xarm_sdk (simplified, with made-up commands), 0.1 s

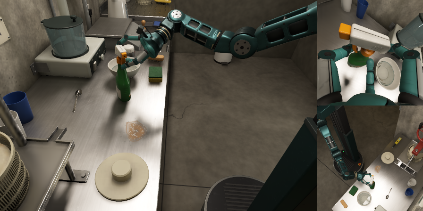R 189 680 1065, -15 84 -53, 99 15 -3, 56, tips 0 -50 152, 43 25 152, -8 5 140. Camera -531 509 1451, 77 4 -64, 7 -100 2
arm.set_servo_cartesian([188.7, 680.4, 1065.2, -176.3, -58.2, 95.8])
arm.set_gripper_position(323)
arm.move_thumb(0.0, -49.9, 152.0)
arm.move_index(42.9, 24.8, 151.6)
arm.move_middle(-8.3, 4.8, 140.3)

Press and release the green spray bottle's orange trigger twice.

arm.set_servo_cartesian([188.1, 679.5, 1064.6, -175.7, -58.0, 95.3])
arm.set_gripper_position(209)
arm.move_thumb(0.0, -17.8, 144.1)
arm.move_index(-1.2, -0.5, 133.7)
arm.move_middle(-2.2, 1.2, 139.3)
